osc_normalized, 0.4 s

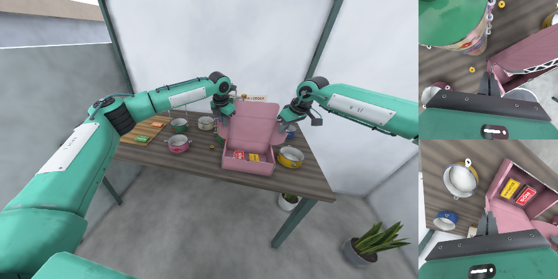R 731 -173 191, 24 15 -96, -61 79 -3, 2. L 732 83 190, 23 -14 -96, -61 -80 -3, 2. Base. Camera 141 20 536, 78 19 -60, 23 -97 0

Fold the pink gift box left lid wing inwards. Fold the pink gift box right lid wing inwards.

[-0.038, 0.064, -0.002, 0.024, -0.012, -0.454, 1.00, -0.039, -0.067, -0.002, -0.015, -0.014, 0.442, 1.00, 0.000, 0.000, 0.000]
